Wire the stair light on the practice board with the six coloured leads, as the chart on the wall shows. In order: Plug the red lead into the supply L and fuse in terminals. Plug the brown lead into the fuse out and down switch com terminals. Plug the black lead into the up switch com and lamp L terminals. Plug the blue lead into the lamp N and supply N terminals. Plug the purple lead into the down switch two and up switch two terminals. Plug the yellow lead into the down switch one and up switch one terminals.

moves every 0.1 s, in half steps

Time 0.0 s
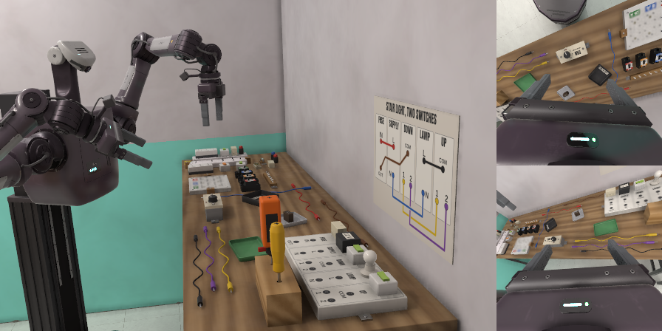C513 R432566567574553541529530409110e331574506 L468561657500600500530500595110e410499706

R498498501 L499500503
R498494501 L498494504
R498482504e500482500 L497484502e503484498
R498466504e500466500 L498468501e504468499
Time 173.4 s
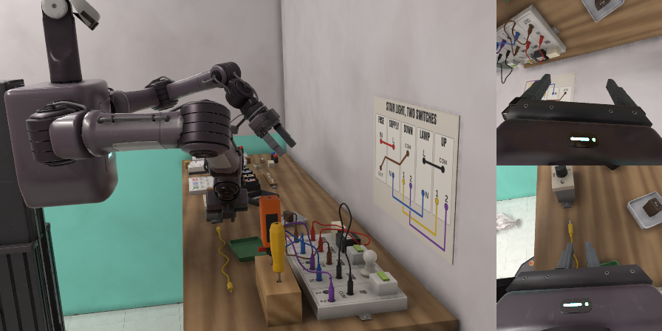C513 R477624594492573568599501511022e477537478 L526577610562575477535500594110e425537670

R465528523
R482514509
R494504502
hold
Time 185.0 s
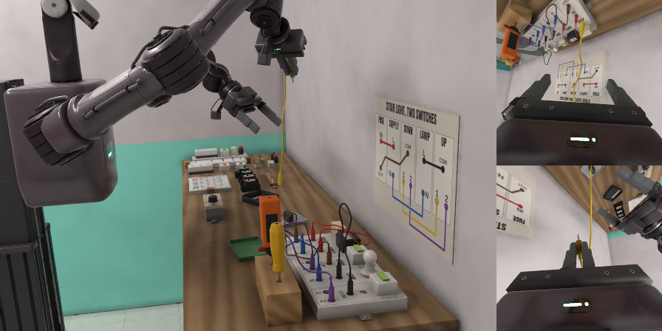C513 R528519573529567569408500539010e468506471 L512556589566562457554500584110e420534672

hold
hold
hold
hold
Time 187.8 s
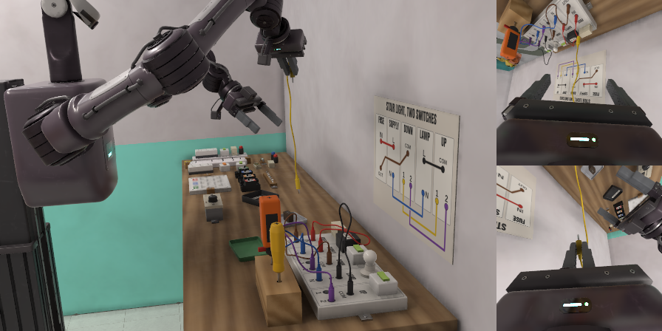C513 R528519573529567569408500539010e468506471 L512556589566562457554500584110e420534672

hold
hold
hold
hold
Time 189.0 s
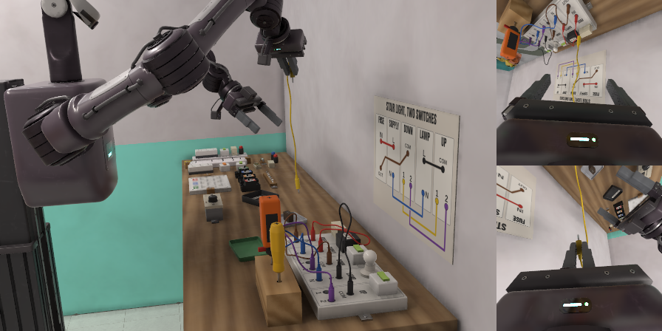C513 R528519573529567569408500539010e468506471 L512556589566562457554500584110e420534672

hold
hold
hold
hold
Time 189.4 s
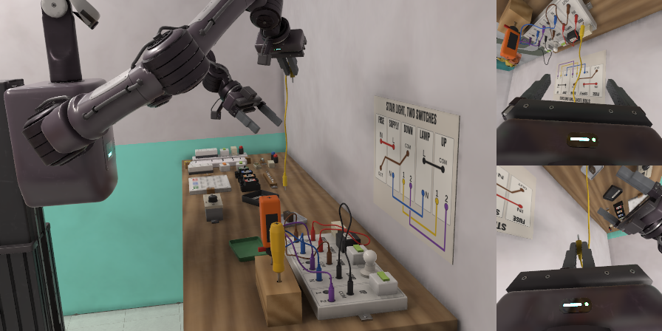C513 R528519573529567569408500539010e468506471 L512556589566562457554500584110e420534672

hold
hold
hold
hold
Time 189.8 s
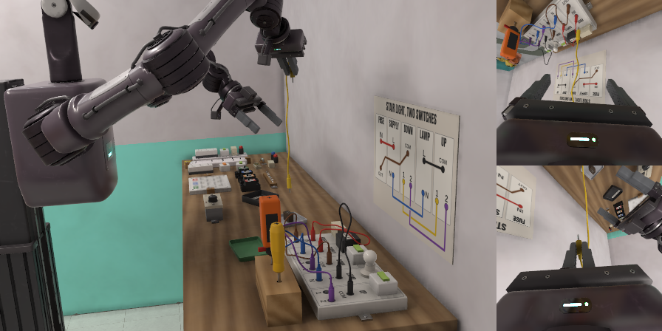C513 R528519573529567569408500539010e468506471 L512556589566562457554500584110e420534672

hold
hold
hold
hold
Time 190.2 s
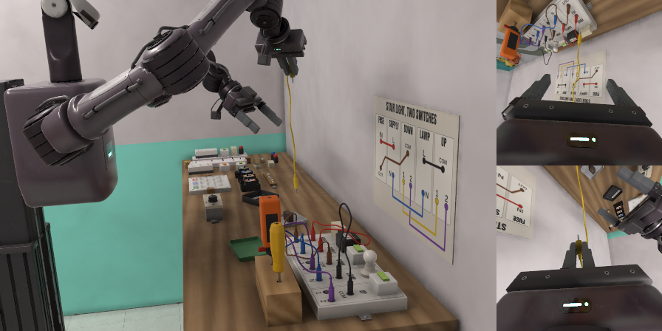C513 R528519573529567569408500539010e468506471 L512556589566562457554500584110e420534672

hold
hold
hold
hold
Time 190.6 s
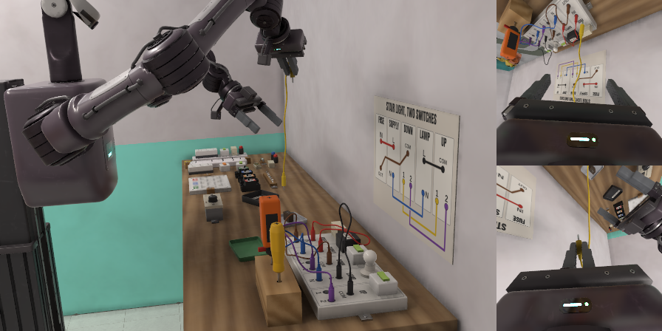C513 R528519573529567569408500539010e468506471 L512556589566562457554500584110e420534672

hold
hold
hold
hold
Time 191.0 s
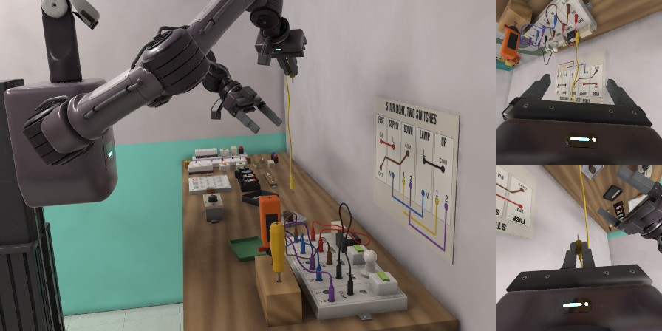C513 R528519573529567569408500539010e468506471 L512556589566562457554500584110e420534672

hold
hold
hold
hold
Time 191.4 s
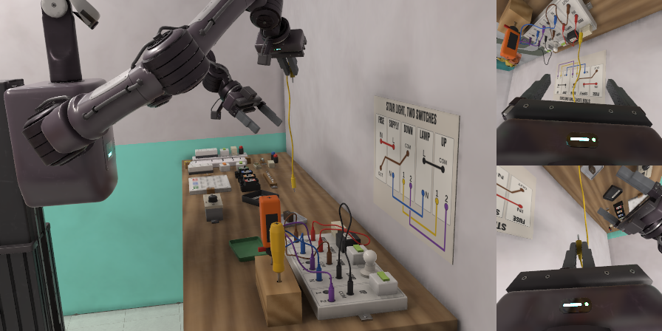C513 R528519573529567569408500539010e468506471 L512556589566562457554500584110e420534672

hold
hold
hold
hold
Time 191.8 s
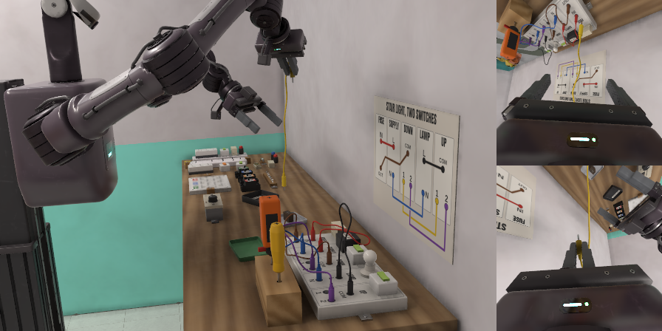C513 R528519573529567569408500539010e468506471 L512556589566562457554500584110e420534672

hold
L504500492
L514500486
L539504472
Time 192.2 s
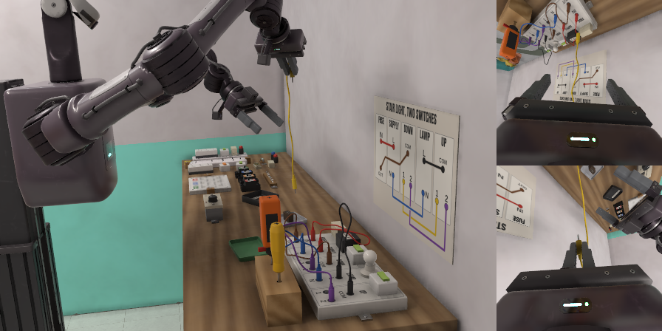C513 R527519573529567569408500539010e468506471 L514556588566562457554500584110e422534671

L563506458501500497460
L576508448501500497460e571496455
L576508448500500500460e571492448
L558504461e553494458
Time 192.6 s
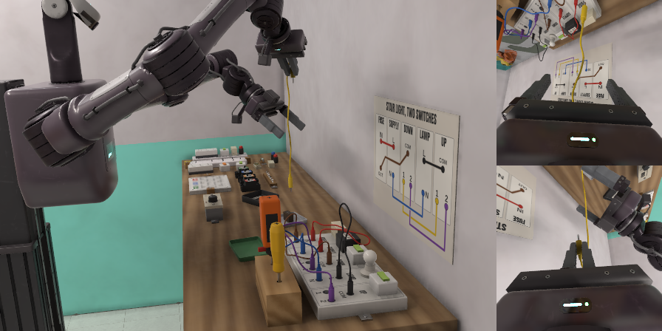C513 R528520573529567569408500539010e468507471 L530559578566562457555500584110e436533662

L537500480
L521498503501498497460
L515500519499498498460
L513508527498500501460
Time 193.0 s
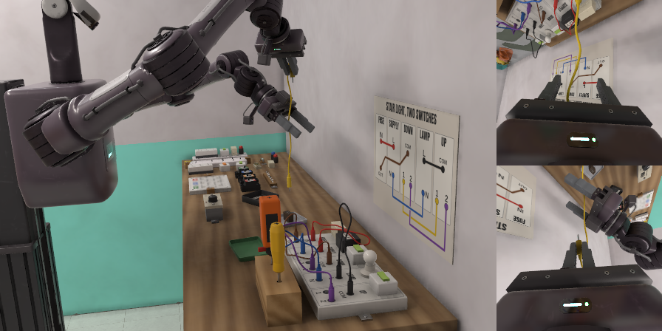C513 R527519572529567569408500539010e468506471 L536559577567561458554500584069e440533659

L510520529501500504460
L498534526499502513470
L484546520497502521500
L475550517497502524500
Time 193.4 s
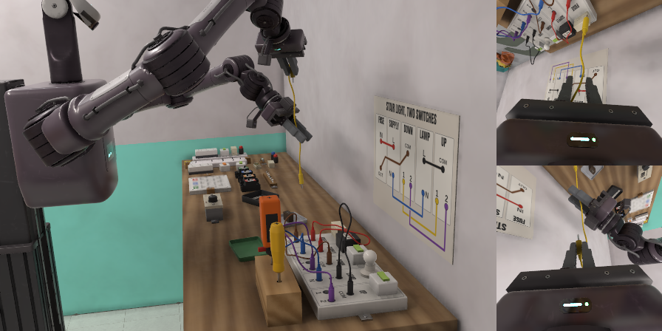C513 R528519573529567569408500539010e468506471 L537567583560567456555506583024e439535660

L473550513498500523500
L481550508499500517500
L491548501
L496544501
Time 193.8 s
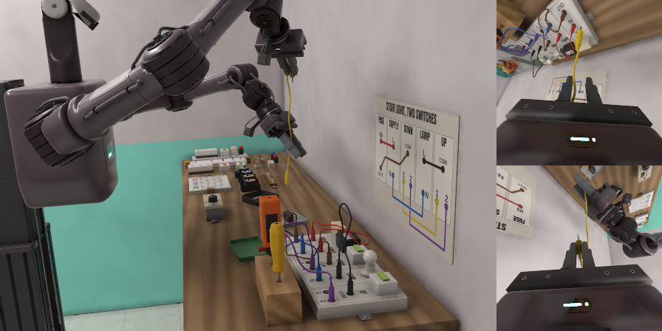C513 R528519573529567569408500539010e468506471 L533578585551573455554513583024e439538660

L497538499
L497526499500500500500e504504499
L496512498
hold
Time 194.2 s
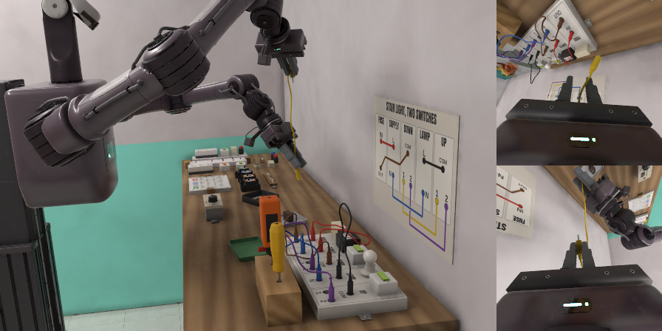C513 R528519573529567569408500539010e468506471 L533584585551573455554513583024e438540661

hold
L499498498
hold
hold
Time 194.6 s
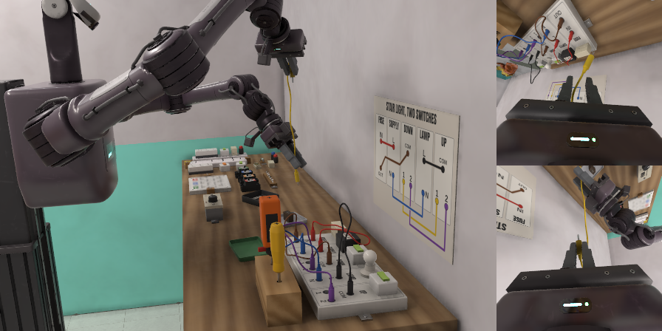C513 R528519573529567569408500539010e468506471 L533584585551573455554513583024e438540661

hold
hold
hold
hold
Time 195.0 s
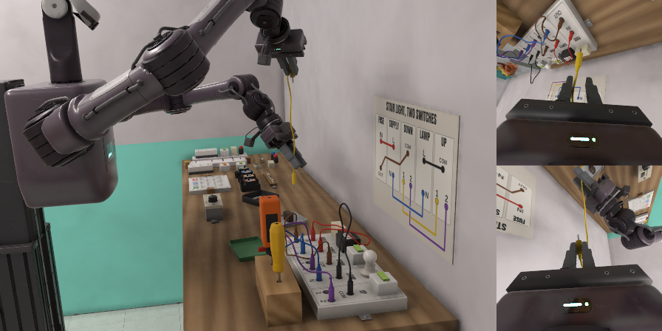C513 R528519573529567569408500539010e468506471 L533584585551573455554513583024e438540661

hold
hold
hold
hold
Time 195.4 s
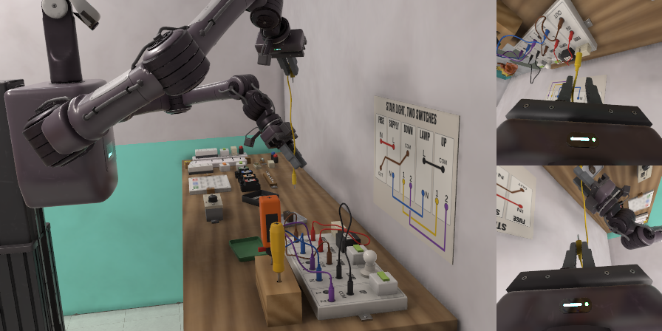C513 R528519573529567569408500539010e468506471 L533584585551573455554513583024e438540661

hold
hold
hold
hold
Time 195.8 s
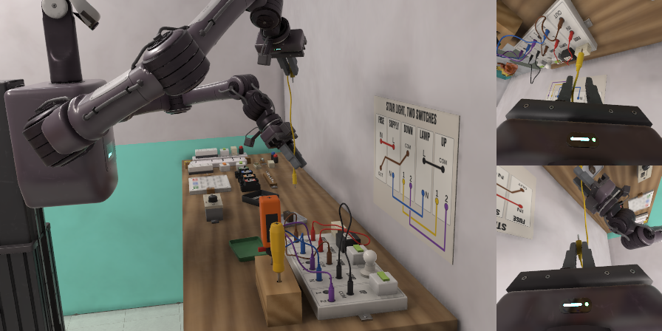C513 R528519573529567569408500539010e468506471 L533584585551573455554513583024e438540661

hold
L496502498
L491508497501500502500
L485518495
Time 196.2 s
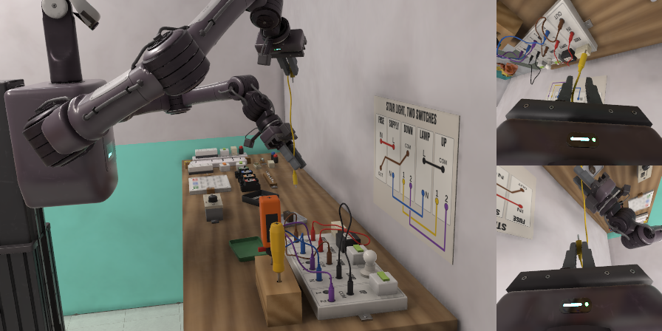C513 R528519573529567569408500539010e468506471 L532585585551574455554514583024e438540661

L482528495502500503500
L483532497
L486532497
L492522498
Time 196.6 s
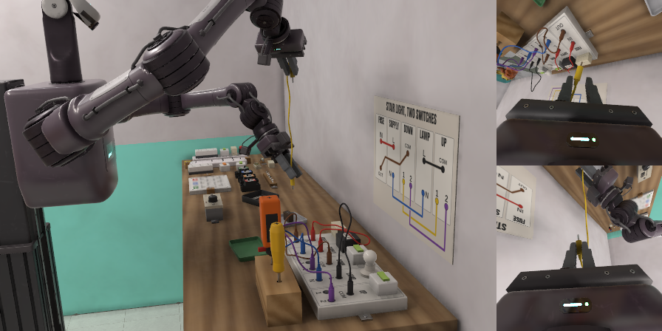C513 R528519573529567569408500539010e468506471 L529592584549575456554514583024e437543662

L497510499
L497504499
hold
hold
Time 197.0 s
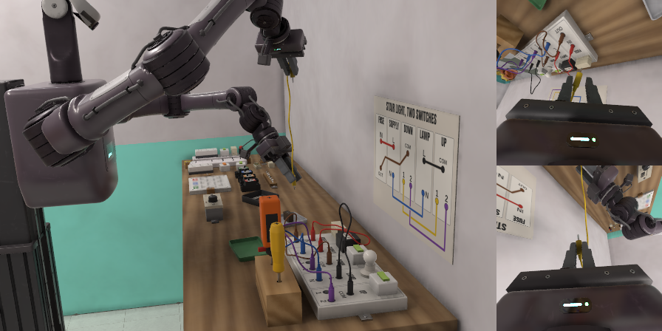C513 R528519573529567569408500539010e468506471 L529594584550575456554514583024e436544662

L497498499500500500476
hold
hold
L499498498
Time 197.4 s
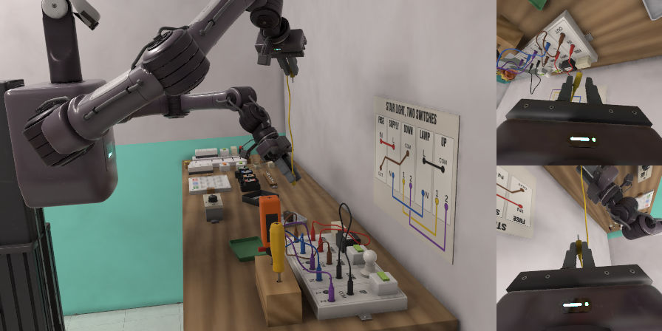C513 R528519573529567569408500539010e468506471 L529594584549575456554514583024e436544662

hold
hold
hold
hold
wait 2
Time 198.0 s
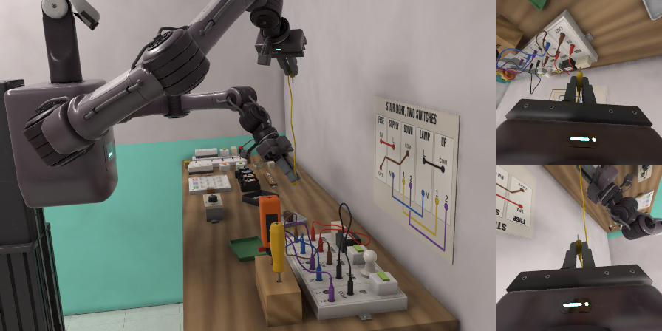C513 R528519573529567569408500539010e468506471 L529594584549575456554514583010e437544662

R497504492 L497498495
R500514481500498500500 L497498488
R503534457499492503500 L498500472501502502500
R505556435501488504500e497534452 L500502457504504502500
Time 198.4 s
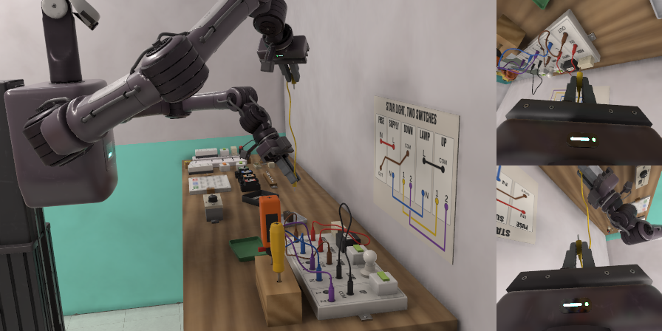C513 R528525567526567569406499535010e468509467 L529594581548575456554514583010e438544661

R508572418501484504500e492542441 L501500444504502502500
R509580408499482503500e489544443 L501500440504502502500
R509582408499482503500 L499502441504504502500
R507582409501482504500 L498502442504504502500
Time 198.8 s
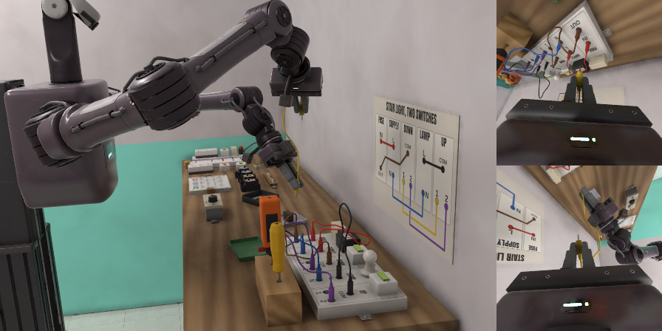C513 R531543547515568572403497523010e465519453 L530595567546578457556512582010e446543653

R508582411499482506500 L499500443504502502500
R510582410499482506500 L499502443504502502500e536492452
R510582410501482504500 L500502442504502502500e535486451
R508582411501484504500 L500502442504504502500e532492450
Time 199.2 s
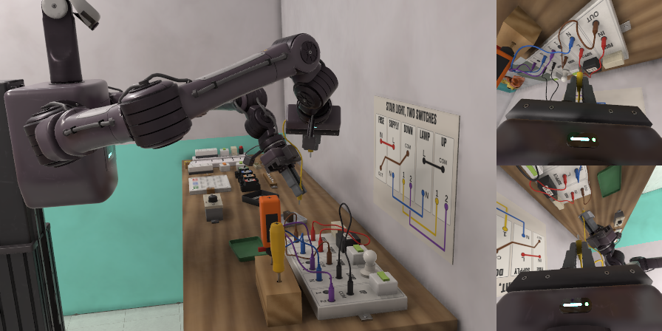C513 R534561527502568574401493509010e462525446 L530596555543580459557511581010e453542644

R508582411499484503500 L499500443504504502500
R509582412499482503500e513490520 L499500443504502502500
R508582414502482503500e521488532 L499502443504502502500
R509580412502482503500e534488552 L500502445504504502500
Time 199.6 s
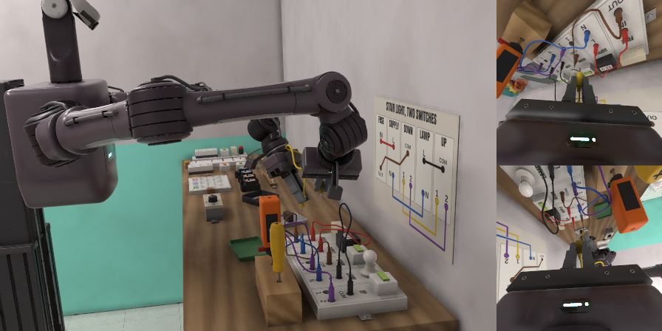C513 R536580507490566574401490496010e463525448 L530596542541582460559510580010e459540632

R509582415501484504500e542498568 L498506446504504502500
R508578421501486502500e542520568 L499510451
R500574442500488500500 L497520463501502502500
R492572467500492500500 L497534473
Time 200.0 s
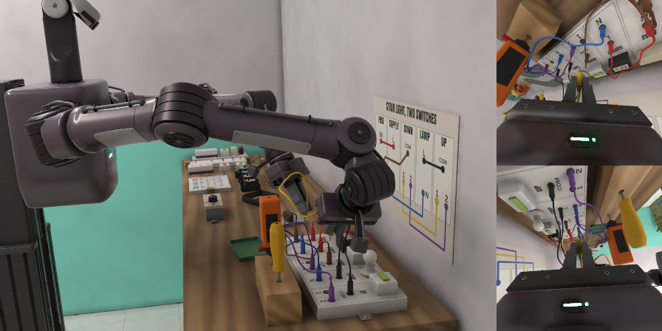C513 R538597491481565573402488485010e470528459 L531600532538584461560509579010e463540622

R488572489499496496500 L497550485502500496500
R487574502500500493500 L498562494502500492500
R488574508501500487500 L498564497501500487500
R488570508502500484500e493552486 L499562498502500484500
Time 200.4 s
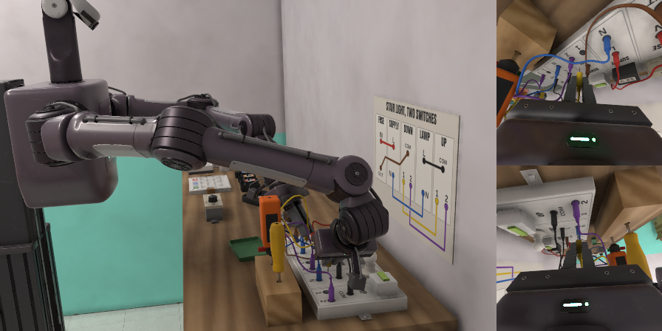C513 R536614491485566574401495484010e470537457 L531614529544581462561504579010e462547620

R489556505502502489500e493546493 L499550498501500487500
R491542504500502493500e498532497 L500538500500500493500
R493526504e499518503 L498522501499500496500
R494514502 L498510501
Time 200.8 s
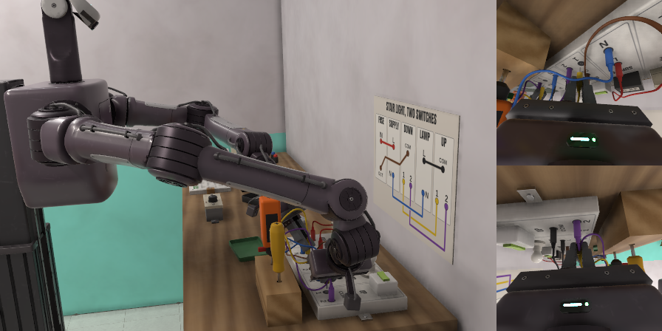C513 R535622492488566574401500485010e468544454 L531621529548579463561500579010e462552621

R495504503
hold
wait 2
L497498502
R495496503
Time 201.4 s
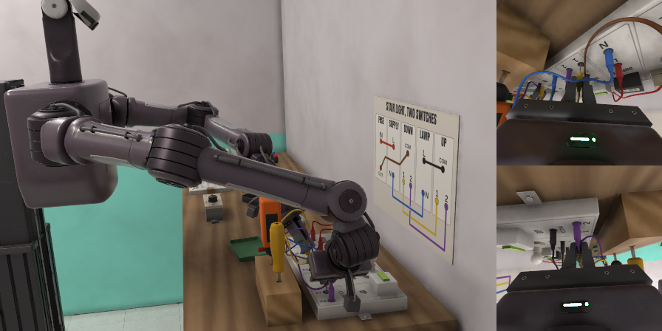C513 R535622492488566574401500485010e468544454 L531622529548579463561500579010e462553621

R494496506 L496498505
hold
R493498504
hold
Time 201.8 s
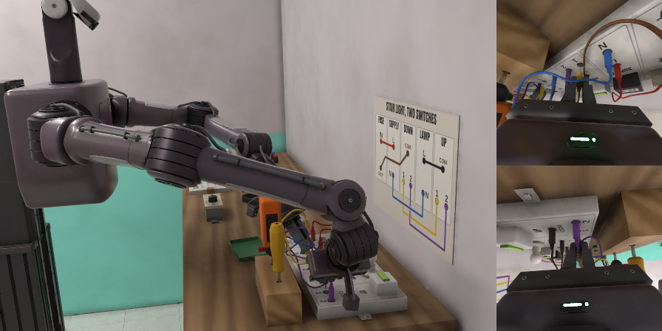C513 R535622492488566574401500485010e468544453 L531622529548579463561500579010e461553621

hold
R497498502
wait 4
R497500502 L499502503498500497500
R498504504498500501500 L501506502496500493500
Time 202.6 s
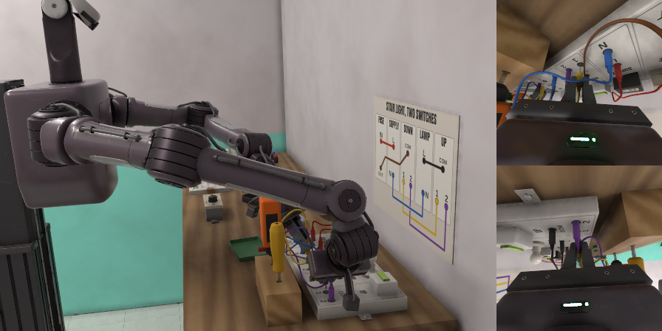C513 R535622492488566574401500485010e468544453 L531622529549578462561500579010e461553621

R498506504 L501506502
R498506504 L498506501e501500497
R497506502 L498506501e501498494
R496506501 L497506499
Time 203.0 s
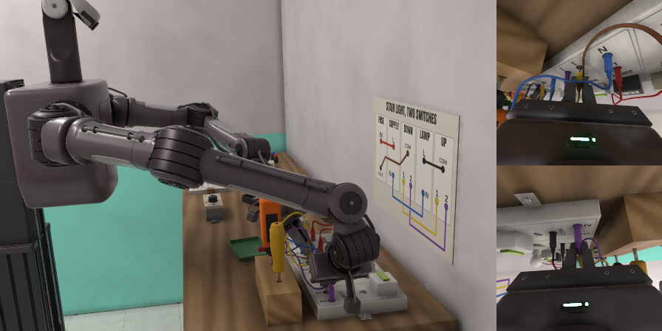C513 R535624493488567574401499485010e469545455 L532624529551577461561500579010e461554622

R494504502
L497504502
hold
R497500502
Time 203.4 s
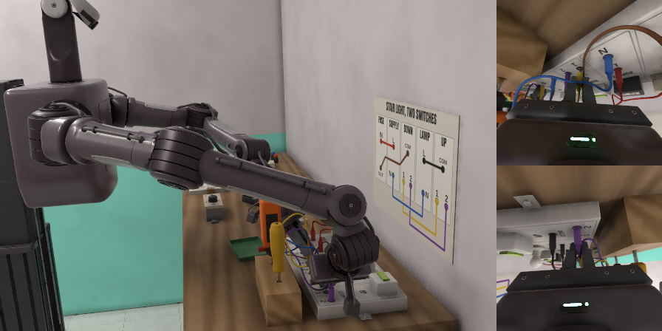C513 R535625493488566574401499485010e469545455 L531624529551577461561500579010e461554622

hold
R497500502497500499500
R497500502488500500500 L498502501499500498500
R497502499480500499500 L498504501
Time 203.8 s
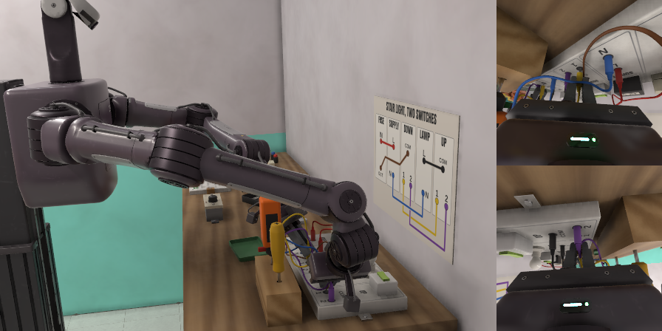C513 R535625493488570570401498485010e469544455 L531624529551576461561500579010e461554622

R497506499484500498500 L498508504
R498510497 L498512504
R498514494 L498514504
R500516493 L498516504
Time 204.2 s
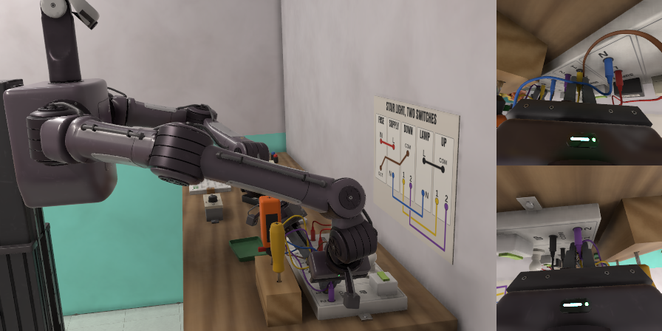C513 R536626493488573568401498485011e469544456 L531625529552576460561500579010e461555622

R499516496 L498518504
R499518496 L497522507
R501520494 L497524507
R500520493 L497528507
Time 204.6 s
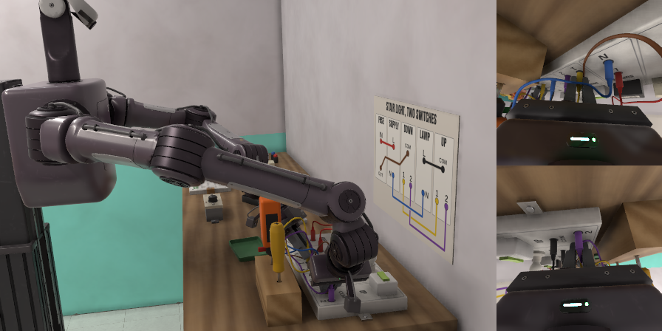C513 R536628492488572568401498484011e470545458 L531626529553575459561500579010e460556623

R500524493 L497530507
R502528492 L496530508
R502534492 L496534508
R499502498496500501500 L501502502502500503500
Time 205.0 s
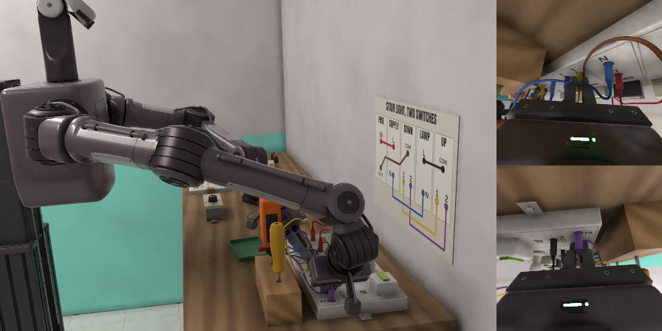C513 R536628492488571569401499484011e471546459 L531627530553574459561500579010e460557622

hold
hold
hold
hold
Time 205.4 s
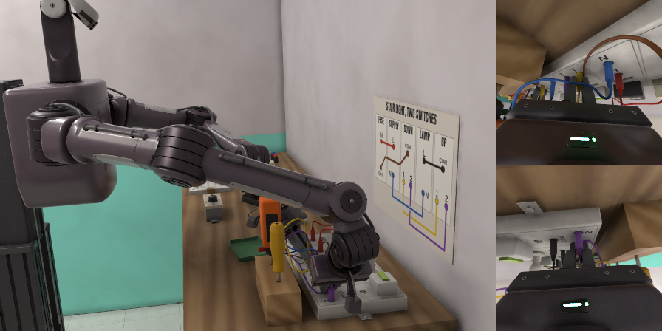C513 R536628492487572568401498484011e470545458 L532627529552576460561500579010e460557623

hold
R497498502500500500500 L498498501500500500500
hold
hold
hold
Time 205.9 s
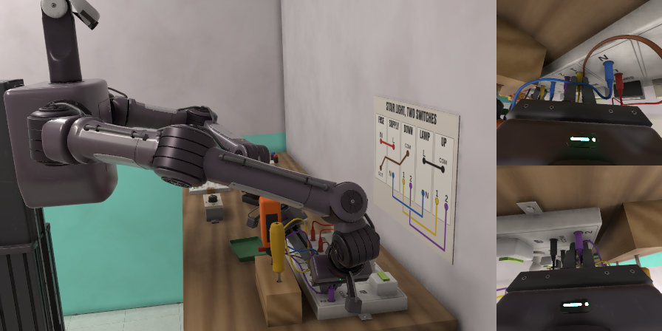C513 R536628492487572568401498484011e470545457 L532627529551576460561500579010e460556623

R497496502 L497498502
hold
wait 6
R495496503500500500511 L497498502500500500511
hold
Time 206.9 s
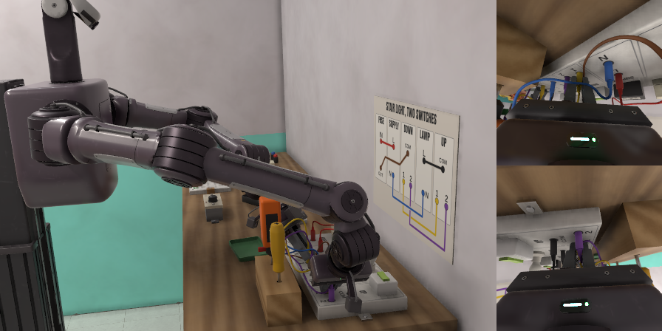C513 R536628492487572568401497484011e470544457 L532627529552576460561500579010e460556623

hold
hold
hold
hold
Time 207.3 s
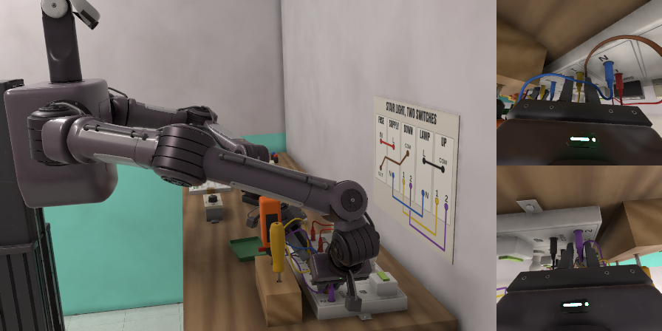C513 R536627492487572568401498484022e470544457 L531627530552576460561500579021e460556623

R496500501
R498502497497502499500 L497498502
R497500492496502498500 L494496506503500501500
R499484484 L486480514
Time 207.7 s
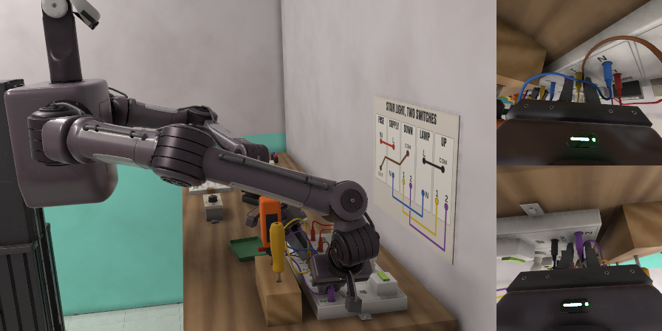C513 R536627491488573567401498484022e470544456 L531626530551576461561500579021e460556623

R501464473 L474462519
R500442474 L471444521
R498424479 L473430520
R496410486498500501500 L481416515e500458519
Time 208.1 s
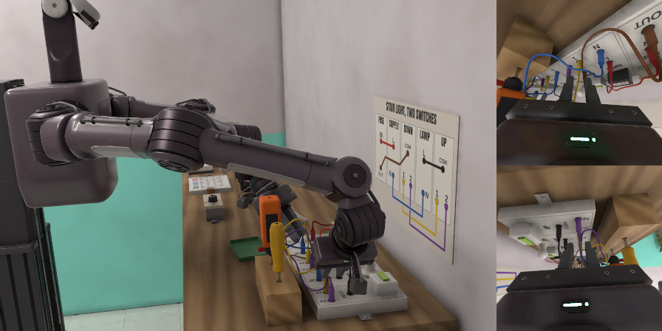C513 R537614485488573567401498485022e469537455 L525613534552576461561500579021e459552630

R493404490498502501540 L488410510500500500540
R492408477497508499540 L482416524500500500540
R489412457497516499540 L468428545500498500540
R486416447497530499540 L456438567500492500540
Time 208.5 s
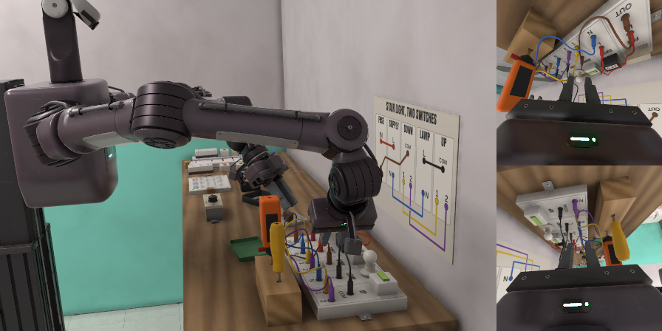C513 R536594478495575566400498494026e464526449 L521596542552576461560499580022e457543637

R488418446496542498540 L450442581500488500540e466472565
R490436456497540495540 L449448579499488498540e461474564
R496458472498532497540 L455452573499488498540e463480556
R500480488499518498540 L469470554500490500540e473490535
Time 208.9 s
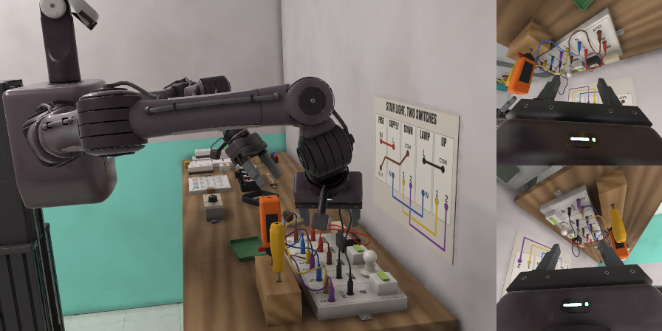C513 R535582469515576564402501522083e449526433 L510585558557575466552499585080e448538651

R502494499500506500534 L484486530500494500538e487494516
L493496512e496494505
Le502500499
hold
